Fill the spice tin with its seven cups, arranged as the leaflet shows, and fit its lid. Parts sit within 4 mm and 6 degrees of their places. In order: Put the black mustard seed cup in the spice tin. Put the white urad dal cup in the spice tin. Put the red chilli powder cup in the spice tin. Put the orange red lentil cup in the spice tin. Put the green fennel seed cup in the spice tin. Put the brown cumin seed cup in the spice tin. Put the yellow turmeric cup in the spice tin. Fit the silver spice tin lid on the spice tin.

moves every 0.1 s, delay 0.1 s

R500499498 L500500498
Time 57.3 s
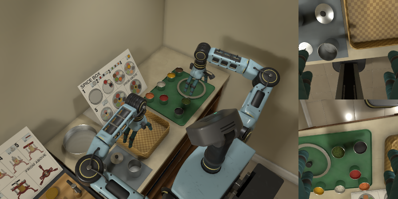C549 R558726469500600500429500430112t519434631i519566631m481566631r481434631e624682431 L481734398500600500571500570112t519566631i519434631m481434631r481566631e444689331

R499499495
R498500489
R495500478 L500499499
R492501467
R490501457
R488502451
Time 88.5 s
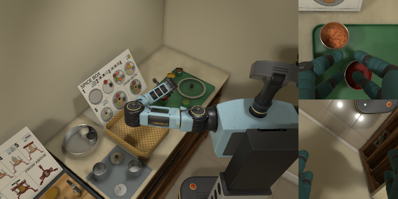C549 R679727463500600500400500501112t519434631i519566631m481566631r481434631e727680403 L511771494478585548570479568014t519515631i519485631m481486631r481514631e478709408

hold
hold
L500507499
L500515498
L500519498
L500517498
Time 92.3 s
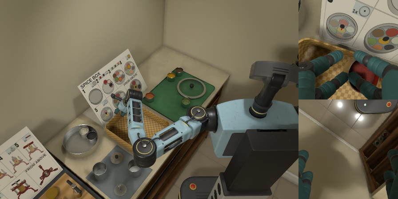C549 R679727463500600500400500501112t519434631i519566631m481566631r481434631e727680403 L452755452460585535534479591014t519515631i519485631m481493629r481507629e490708358

L445500458500486501500e507500491
L445500459499487500500e503501496
L444501461499487500500e500501500
L441502468500487501500e493502509
L438505475500488501500e486502518
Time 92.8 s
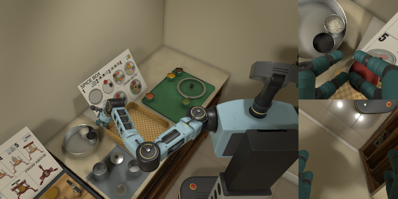C549 R679727463500600500400500501112t519434631i519566631m481566631r481434631e726680403 L428755434455585526516479596014t519515631i519485631m481493629r481507629e492708354

L435508481500488501500e481502526
L435512485499489501500e478505534
L436514487500490501500
L439513489500491502500
L450511491500493502500
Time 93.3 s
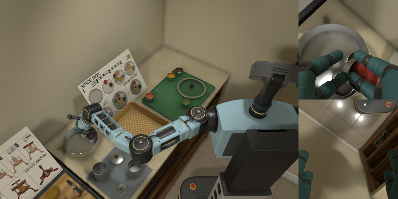C549 R679727463500600500400500501112t519434631i519566631m481566631r481434631e727680403 L400760425451586518499479598014t519515631i519485631m481493629r481507629e485710365

L464507494
L480503497
hold
hold
hold
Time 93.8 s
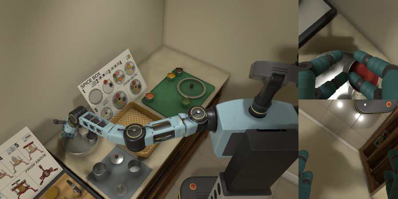C549 R679727463500600500400500501112t519434631i519566631m481566631r481434631e727680403 L385763422450585515494479598014t519515631i519485631m481493629r481507629e480710378

hold
hold
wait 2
L502498500
hold
L502498499
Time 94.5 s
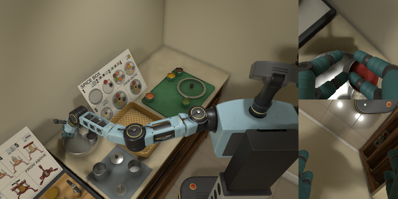C549 R679727463500600500400500501112t519434631i519566631m481566631r481434631e726680403 L385763423449585515494479598014t519515631i519485631m481493629r481507629e480710378

hold
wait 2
L502504498
L502511497
L502520497
L501525498
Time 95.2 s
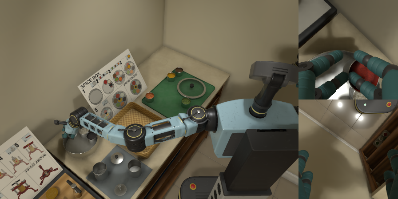C549 R679727463500600500400500501112t519434631i519566631m481566631r481434631e726680403 L385766422449585515494479598014t519515631i519485631m481493629r481507629e480710377

L501527500
L500525501e499508507
L501520502
L500513502
L501507501
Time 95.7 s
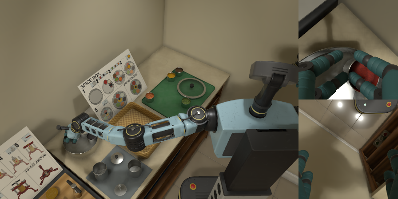C549 R679727463500600500400500501112t519434631i519566631m481566631r481434631e727680403 L385777423449585515494479598014t519515631i519485631m481493629r481507629e480713380

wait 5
L501499499
hold
hold
Lm500492501r500508501
Lm500493500r500507500
hold
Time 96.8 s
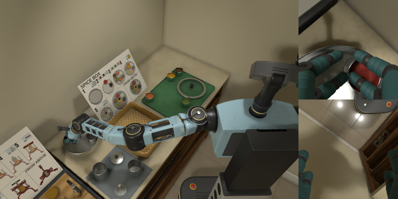C549 R679727463500600500400500501112t519434631i519566631m481566631r481434631e727680403 L385778423449585515494479598014t519515631i519485631m481492629r481507629e479713381

L501499499m500494501r500506501
Lm500497502r500503501
Lm500499502r500501501
L501499499m500501501r500499501
hold
hold
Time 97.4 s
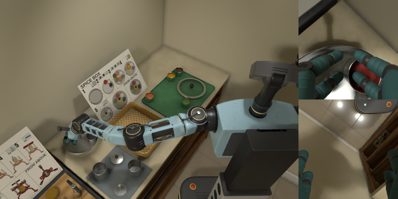C549 R679727463500600500400500501112t519434631i519566631m481566631r481434631e726680403 L385778423449585515494479598014t519515631i519485631m481486631r481514631e479713381

L501491499
L502481500
L508467503500502500500
L518459508500504500500
L533464514500507500500e511492470
L548476521500509500500e513495467
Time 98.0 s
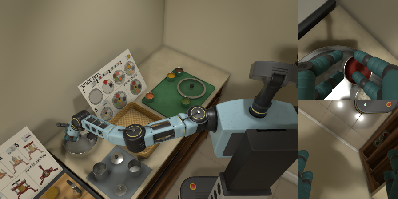C549 R679727463500600500400500501112t519434631i519566631m481566631r481434631e726680403 L387770424449585516495479598014t519515631i519485631m481486631r481514631e480711377

L557487525500511500500e514499469
L560492528500512500500e514497472
L560494530500512499500e511497480
L560496532500513499500e509499485
L558496535500514499500
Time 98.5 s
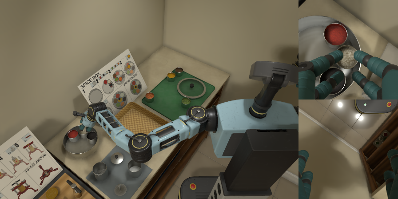C549 R679727463500600500400500501112t519434631i519566631m481566631r481434631e726680403 L409762434451584523510480597014t519515631i519485631m481486631r481514631e486709364

L556497537500514499500
L554499541500514498500
L553499543500515498500
L552500544501515499500e493502513
L552500544501515499500e491502516
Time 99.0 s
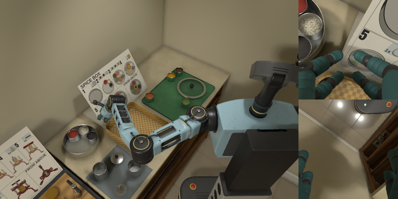C549 R679727463500600500400500501112t519434631i519566631m481566631r481434631e727680403 L433761451457585531529480594014t519515631i519485631m481486631r481514631e486708363

L551500544501515499500e490503520
L551499543500515499500e488500524
L551499543500514499500e488500528
L551499543500514499500e488500531
L550499544501513500500e488500534
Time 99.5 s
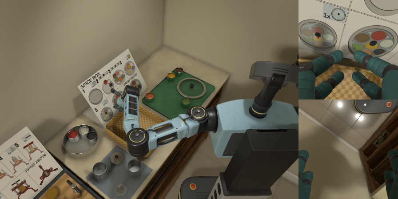C549 R679727463500600500400500501112t519434631i519566631m481566631r481434631e726680403 L455761469465585540548480585014t519515631i519485631m481486631r481514631e482708372

L549500544501513500500e489499538
L549502543500512500500e491500542
L549505543500512499500
L546512541500511500500
L541520537501509500500
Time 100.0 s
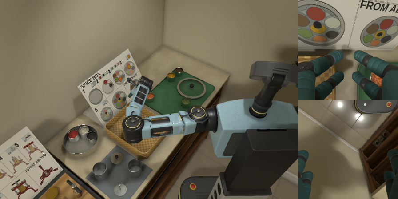C549 R679727463500600500400500501112t519434631i519566631m481566631r481434631e726680403 L476762489473585545563480575014t519515631i519485631m481486631r481514631e477708389

L529524525501507500500
L517523514
L507516504
hold
hold
